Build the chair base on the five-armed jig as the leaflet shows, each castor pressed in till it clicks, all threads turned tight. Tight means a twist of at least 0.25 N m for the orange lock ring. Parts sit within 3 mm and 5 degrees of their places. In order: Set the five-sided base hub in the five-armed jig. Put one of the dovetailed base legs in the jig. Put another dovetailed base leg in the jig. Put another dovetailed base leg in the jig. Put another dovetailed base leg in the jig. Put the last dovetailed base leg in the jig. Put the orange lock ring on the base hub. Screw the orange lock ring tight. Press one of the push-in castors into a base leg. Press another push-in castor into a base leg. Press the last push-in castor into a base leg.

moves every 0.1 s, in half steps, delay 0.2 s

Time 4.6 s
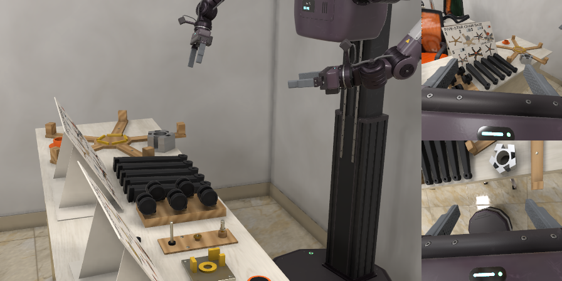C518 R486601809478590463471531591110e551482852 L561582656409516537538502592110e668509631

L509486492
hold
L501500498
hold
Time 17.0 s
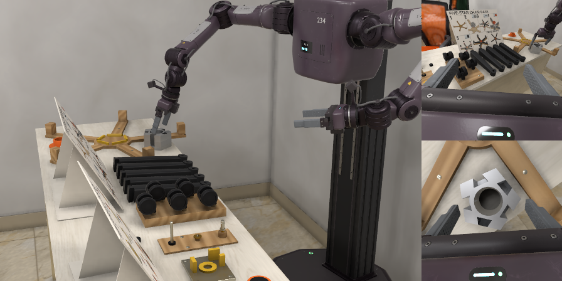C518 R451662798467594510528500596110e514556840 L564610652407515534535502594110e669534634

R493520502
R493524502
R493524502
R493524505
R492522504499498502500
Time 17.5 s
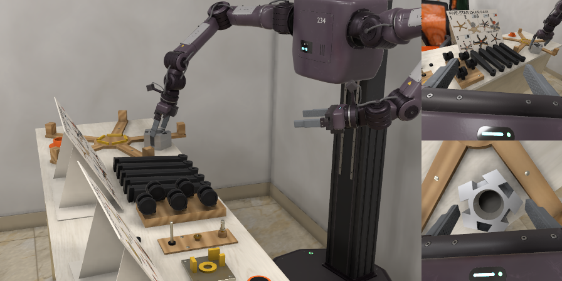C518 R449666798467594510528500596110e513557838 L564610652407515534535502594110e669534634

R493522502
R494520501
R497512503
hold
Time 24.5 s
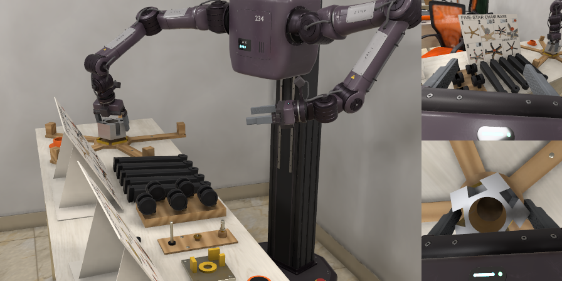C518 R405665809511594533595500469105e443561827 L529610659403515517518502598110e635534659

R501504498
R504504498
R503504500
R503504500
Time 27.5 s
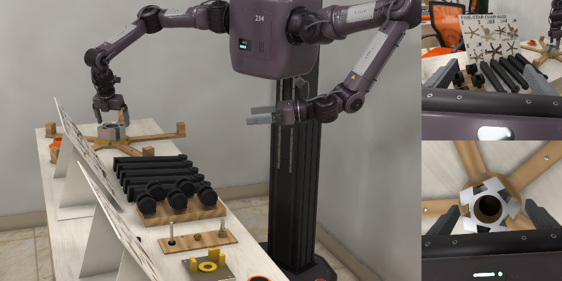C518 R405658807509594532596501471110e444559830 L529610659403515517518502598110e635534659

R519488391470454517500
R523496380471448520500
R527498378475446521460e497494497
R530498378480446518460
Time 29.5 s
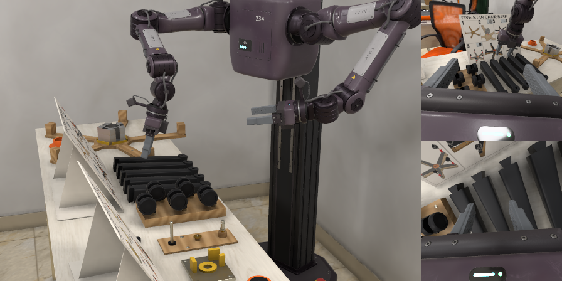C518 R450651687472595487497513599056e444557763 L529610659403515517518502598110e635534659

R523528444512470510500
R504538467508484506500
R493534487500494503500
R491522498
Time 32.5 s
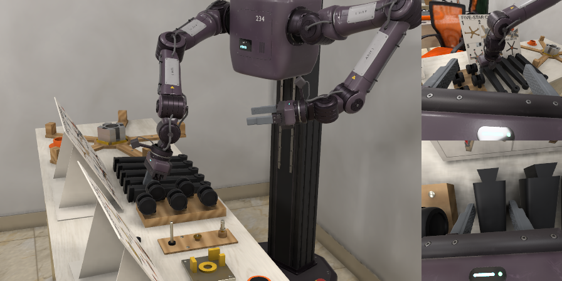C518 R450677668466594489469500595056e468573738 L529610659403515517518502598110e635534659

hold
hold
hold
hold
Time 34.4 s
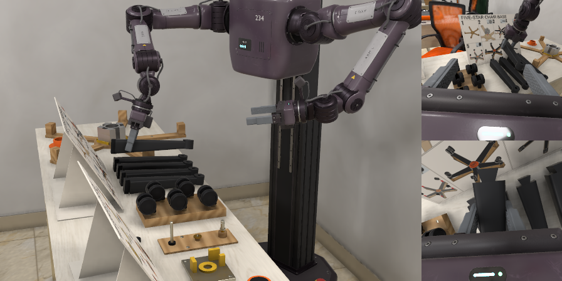C518 R433649701471593477502524597041e438554783 L529610659403515517518502598110e635534659

R450486612494542485500
R450490612497544485500e512498590
R453492611499544486500e518492579
R452492610499546486500
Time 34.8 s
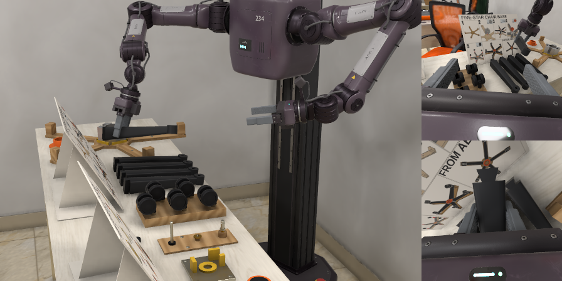C518 R422646725474595480533528590041e437553809 L529610659403515517518502598110e635534659

R453494611501546486500
R453496611503548487500
R453496611504550488500
R453496611506552489500
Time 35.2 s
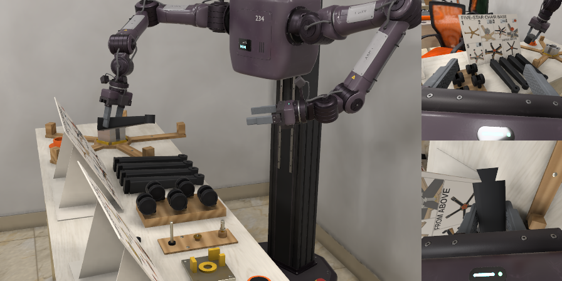C518 R411644750479597488565523572041e442553826 L529610659403515517518502598110e635534659

R453496611505554491500
R453498611505558491500
R454498604508562491500
R458498592508564491500
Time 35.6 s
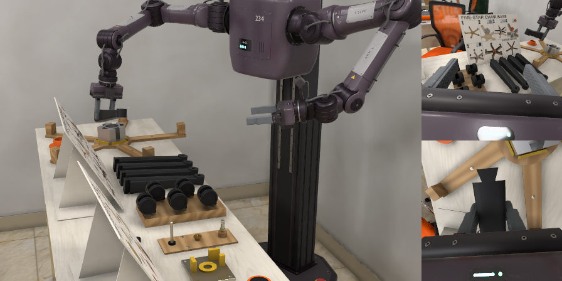C518 R400644775485599498590515541041e447554836 L529610659403515517518502598110e635534659

R467500569509564489500e482494472
R476502542510564490500e473492454
R489504504512564489500e464488430
R502512476513562487500e461490409
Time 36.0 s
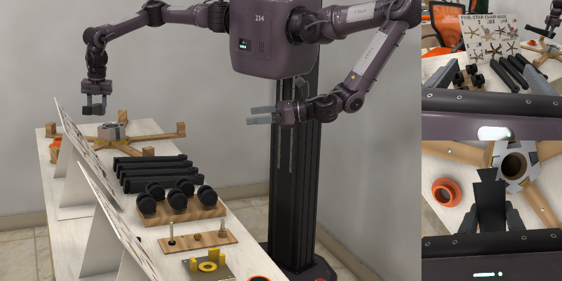C518 R391645795495599509600505494041e447554835 L529610659403515517518502598110e635534659

R503524464510550490500e467504411
R507536469508538494500e477520427
R507538485505522497500
R503530497
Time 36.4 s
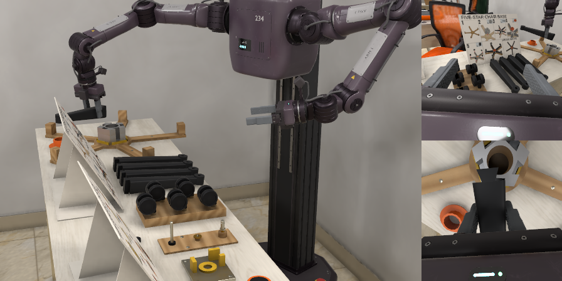C518 R389649792510598518587500450041e439553817 L529610659403515517518502598110e635534659

R502516501
R503502500499500502500
hold
hold
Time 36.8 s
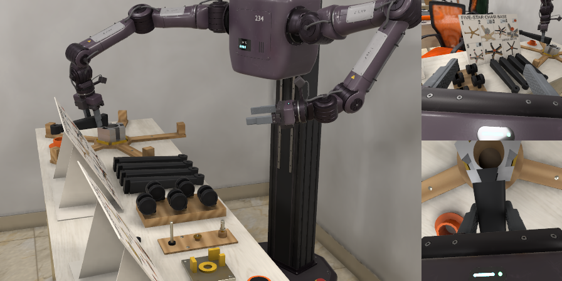C518 R390656790514597519581500442041e438557811 L529610659403515517518502598110e635534659

hold
hold
R503496500
R504496498
hold
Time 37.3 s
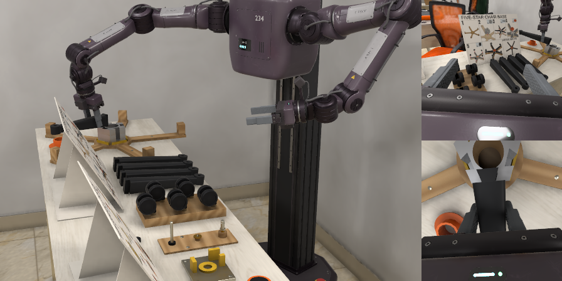C518 R390656790514597519581500442041e438557811 L529610659403515517518502598110e635534659

hold
hold
R502498501497500500500
R500502500
R500504500
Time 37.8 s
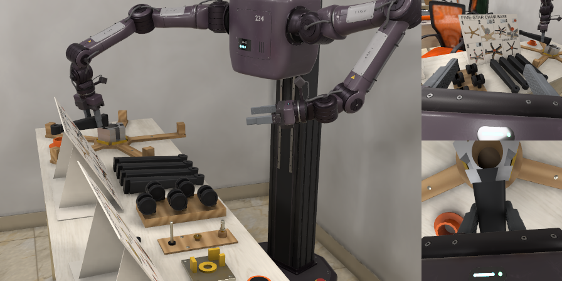C518 R390656790514597519581500442041e438557811 L529610659403515517518502598110e635534659

R501506498
R503506500
R503506500
R502508501
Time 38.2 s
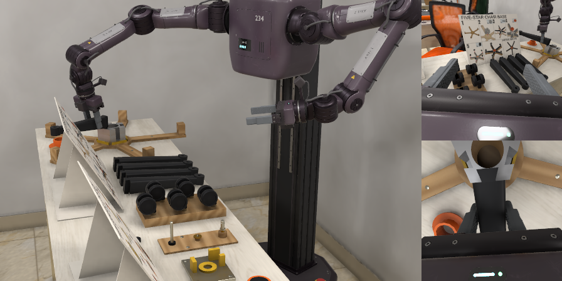C518 R390658790514597518581499442041e438557810 L529610659403515517518502598110e635534659

R502508501
R503506500
R503506500
R502506501
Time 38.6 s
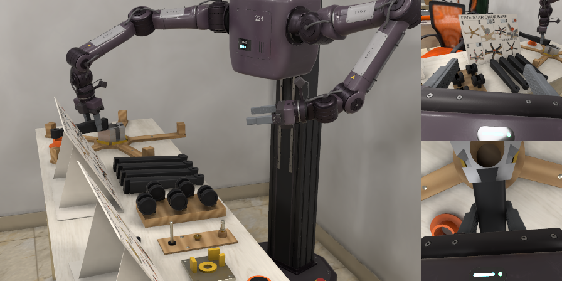C518 R390660790514597518581499442041e438559809 L529610659403515517518502598110e635534659

R502508501
R503508500
R503506500
R503506500
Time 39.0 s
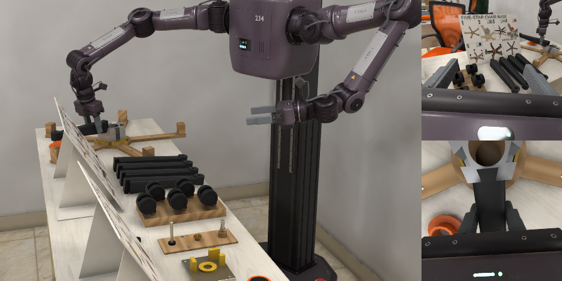C518 R390663790514597518581499442041e438560808 L529610659403515517518502598110e635534659

R503508500
R502506501
R500506500
R502506501
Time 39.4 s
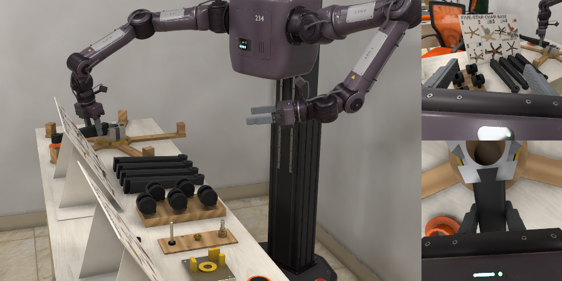C518 R390665790514597518581499442041e437561808 L529610659403515517518502598110e635534659

R502508501
R503508500
R503506500
R500506500
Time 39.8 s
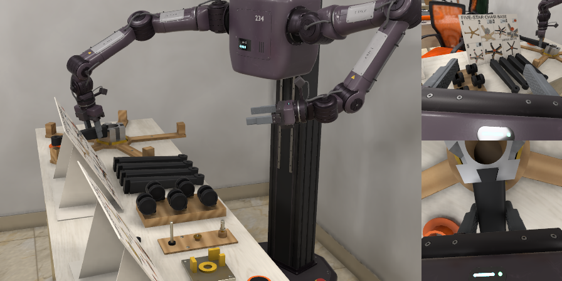C518 R390667790514597518581499442041e437562807 L529610659403515517518502598110e635534659

R502506501
R503506500
R503508500
hold
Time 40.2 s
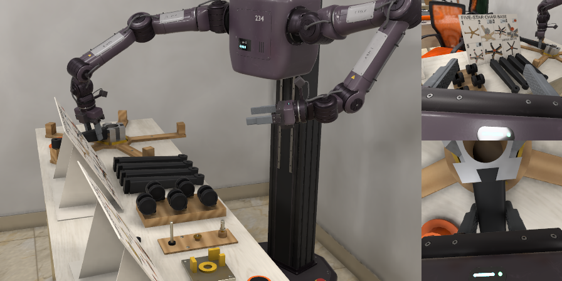C518 R390669790514597518581499442041e438564805 L529610659403515517518502598110e635534659

R502502501
hold
hold
R502498501
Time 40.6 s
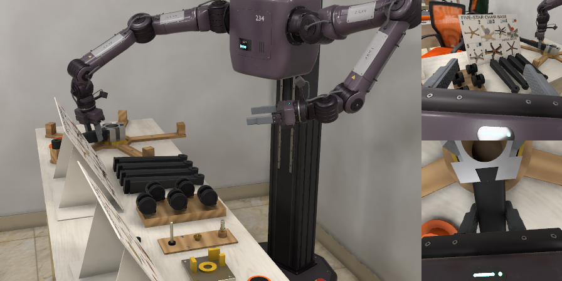C518 R390670790514597518581499442041e438565805 L529610659403515517518502598110e635534659

hold
hold
hold
R502496501
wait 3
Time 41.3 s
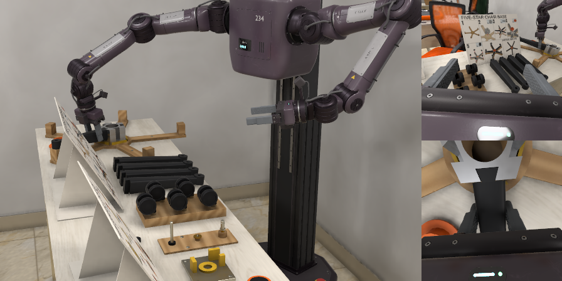C518 R390670790514597518581499442041e438564805 L529610659403515517518502598110e635534659

R503498500500500500517
hold
hold
hold
hold
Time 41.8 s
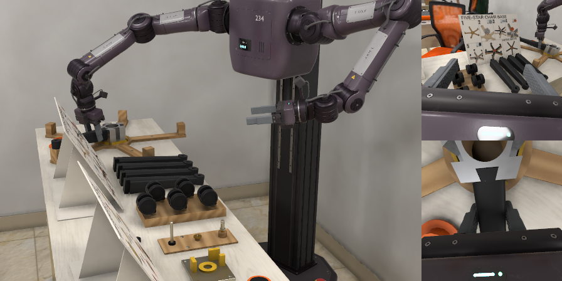C518 R390670789514597518581499442041e438564805 L529610659403515517518502598110e635534659

hold
R502494501
R502478501
R503460500
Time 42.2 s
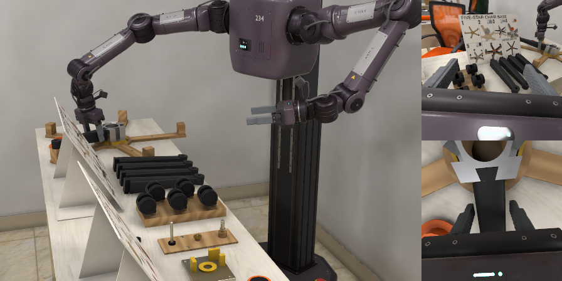C518 R390670789514597518581499442058e438564805 L529610659403515517518502598110e635534659

R506440499499498502500
R509432489496492505500
R518444463488476511500
R526462436482456519500
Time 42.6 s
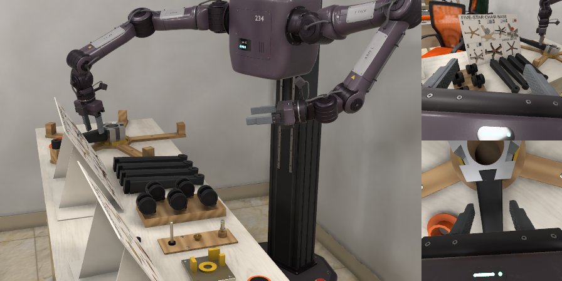C518 R390660789513598518582500443058e438560809 L529610659403515517518502598110e635534659

R535480413477440528500
R543492393478430534500
R552494385485428531500e504496514
R557494386491428526497e493492487
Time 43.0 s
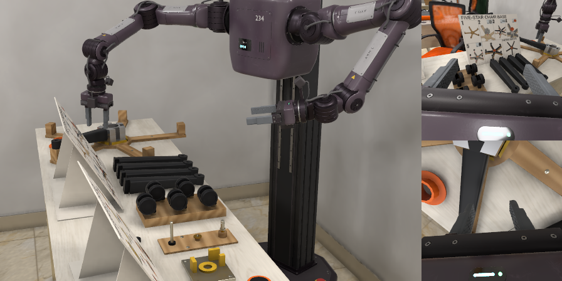C518 R396653773491600504597510476058e441554824 L529610659403515517518502598110e635534659

R560496389498428522497e485494465
R563496394503430515500e479496447
R568496398508430509500
R569496399512432507500
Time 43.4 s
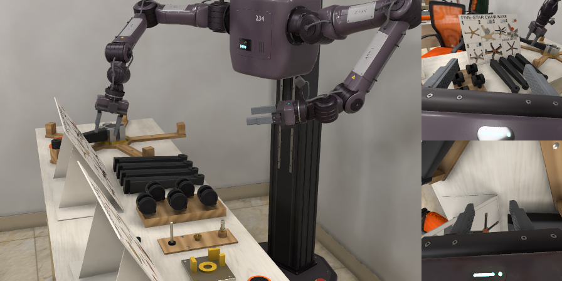C518 R409652747474596490591528530055e441553822 L529610659403515517518502598110e635534659

R572498399512432507500
R572498402515432507500e492488396
R573496404516432508500
R573494404517432511500
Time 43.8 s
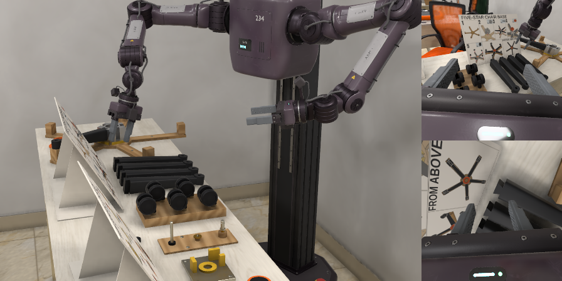C518 R424652725475596485561527574055e437552805 L529610659403515517518502598110e635534659

R577496408519432515500
R576496413522434518500e534490373
R571496419522438518500e545488375
R561500428520444516500e550492394
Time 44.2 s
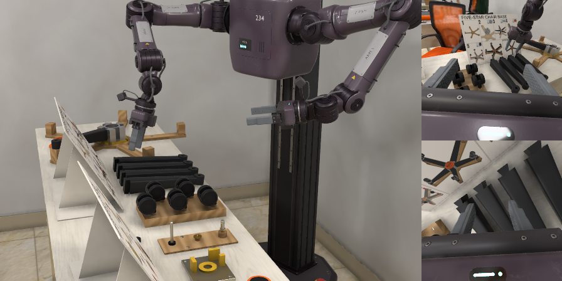C518 R440651703474595486512518598055e438550779 L529610659403515517518502598110e635534659

R541518443518456512500
R520534460512470507500
R504538480505486504500
R494530495
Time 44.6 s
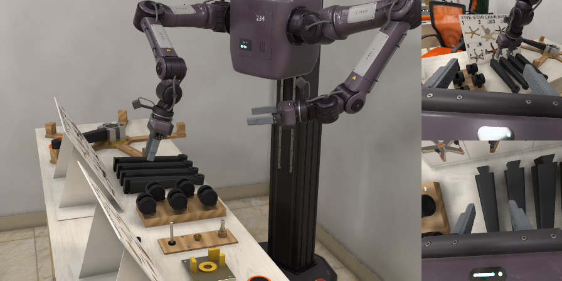C518 R452654688468594490473501596055e449549755 L529610658403514517518502598110e635534659

R493516502
hold
hold
R502498501500498500500
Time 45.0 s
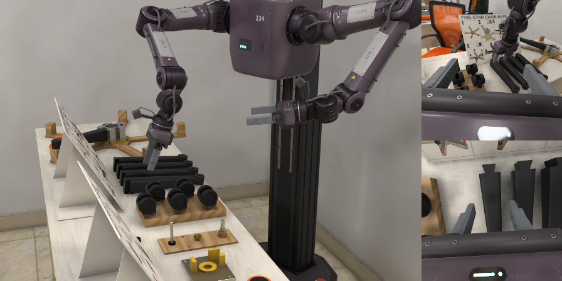C518 R451659686468594489469500595055e452553751 L529610659403515517518502598110e635534659

hold
hold
hold
hold
R501500506
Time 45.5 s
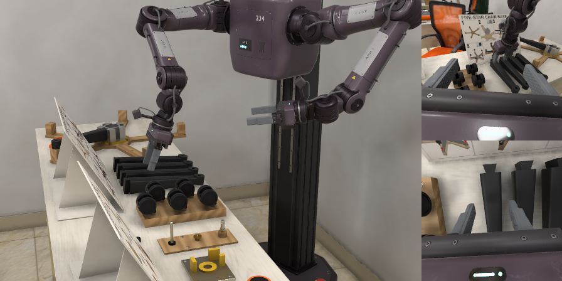C518 R451659686468594489468500595055e452553751 L529610659403515517518502598110e635534659

R499500507
hold
hold
R499500502
R496512499500502500500
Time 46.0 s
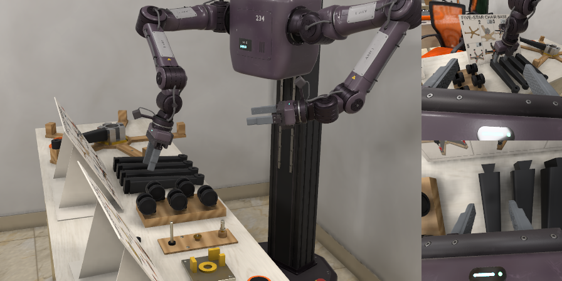C518 R451659686468594489468500595055e451553752 L529610659403515517518502598110e635534659

R491528498
R487540497
R485544496
R485544496
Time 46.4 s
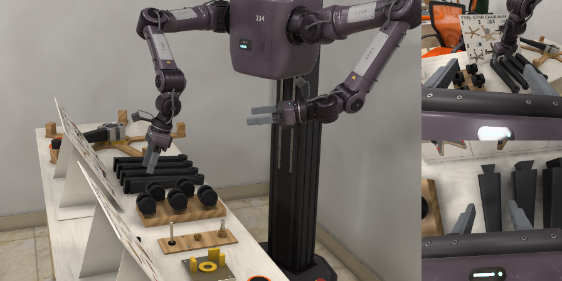C518 R450663686468594490469500595055e452555751 L529610659403515517518502598110e635534659

R485542496
R488536498
R490528500
R494516501
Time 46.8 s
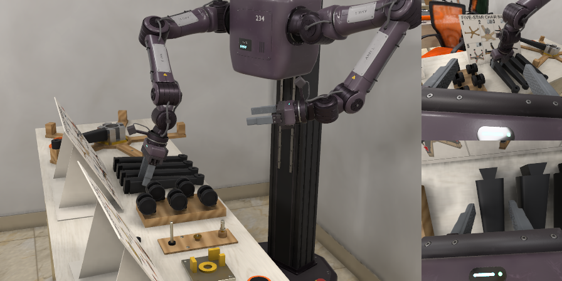C518 R446673684468594490469500595055e454562749 L529610659403515517518502598110e635534659

hold
hold
R500498503500500500474
hold
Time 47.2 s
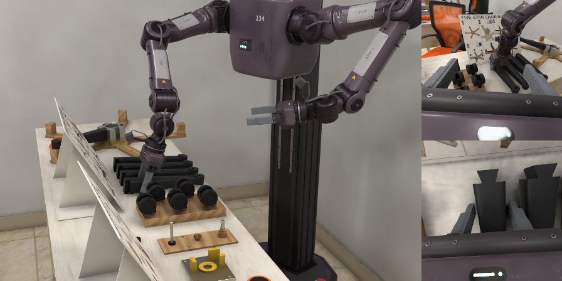C518 R445677684468594490469500595055e455565748 L529610659403515517518502598110e635534659

R500498503
hold
hold
hold
hold
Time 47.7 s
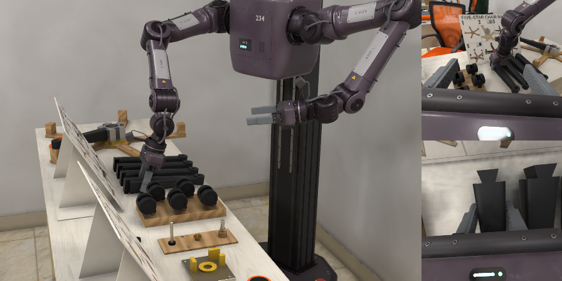C518 R445677684468594490469500595042e455565748 L529610659403515517518502598110e635534659

hold
R500478503
R500456503497502500500e491468505
R498434506496506499500
R496424512495512496500
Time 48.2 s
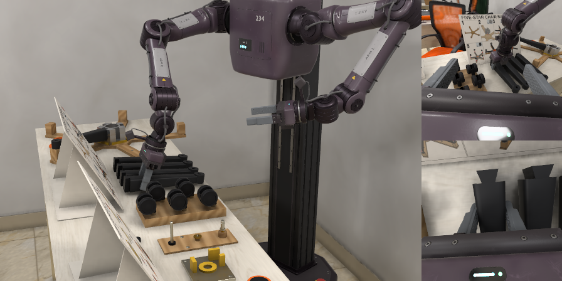C518 R445674684467594489469500595041e455564749 L529610659403515517518502598110e635534659

R487426523489530494500
R479434532484548492500
R474446538478558489500
R473454540476560488500
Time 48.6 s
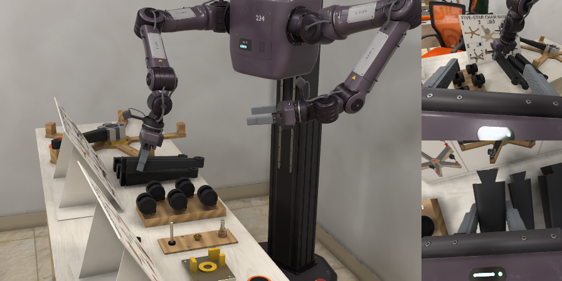C518 R443659687468594488487508599041e449555755 L529610659403514517518502598110e635534659

R474458541476562488500e473490558
R474458541476564488500e476492555
R473458540477562487500e479494558
R472458541477562487500e482496560
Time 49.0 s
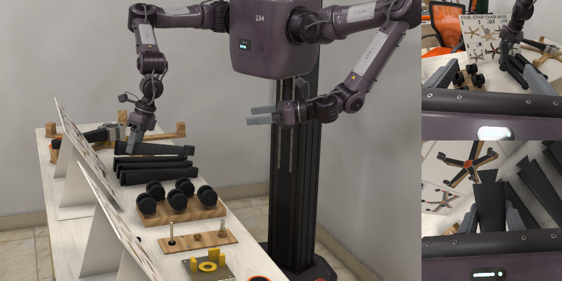C518 R436648696470594485540526588041e441551772 L529610659403515517518502598110e635534659

R472460544476564485500e484498561
R473462545477564487500e489496561
R472462547479562485500
R471464548479562485500
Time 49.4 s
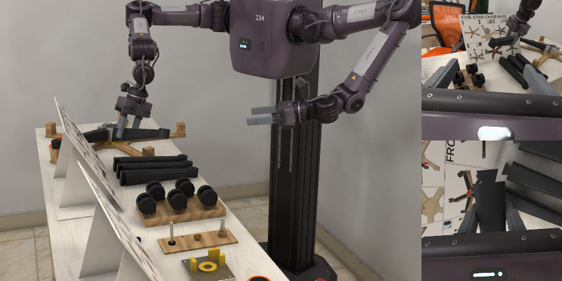C518 R430639706472594483579533552041e437550787 L529610659403515517518502598110e635534659

R467468553480564484500
R467470556481564485500
R468472559483564486500
R465474562483564486500
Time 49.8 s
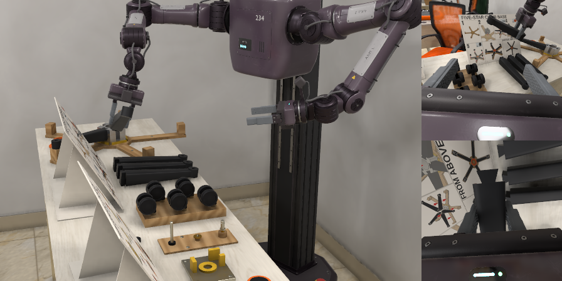C518 R423633715474595482596528510041e436551798 L529610659403515517518502598110e635534659

R464476566483566486500
R463480571483566486500e512498559
R462484575486564486500e516494559
R460488581487564487500
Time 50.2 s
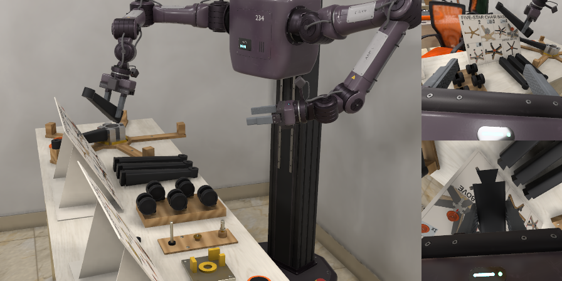C518 R415628729475595483589516458041e438551812 L529610659403515517518502598110e635534659

R458492587489566488500
R457496591490566490500
R456500598492566488500
R455506603493566487500
